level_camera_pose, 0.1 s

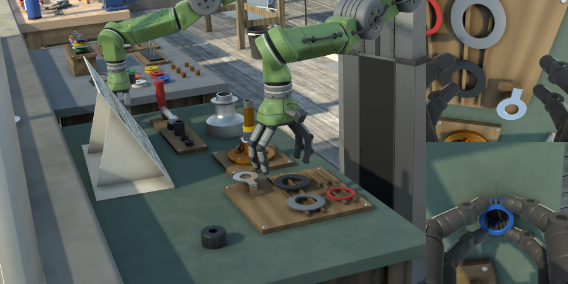R -334 660 2107, 0 100 0, -17 0 99, 12, tips 19 -15 146, 18 14 146, -18 14 146, -18 -15 145. L 108 576 1431, 0 100 0, -89 0 -45, 87, tips 19 52 146, 18 -52 147, -18 -52 147, -18 51 147. Base. Camera 686, -3 34 94, 100 7 0
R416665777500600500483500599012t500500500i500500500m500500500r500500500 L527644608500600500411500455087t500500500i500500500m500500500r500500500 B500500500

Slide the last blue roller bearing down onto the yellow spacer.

R416665777500600500483500599000t499511496i500484493m500484493r500516493
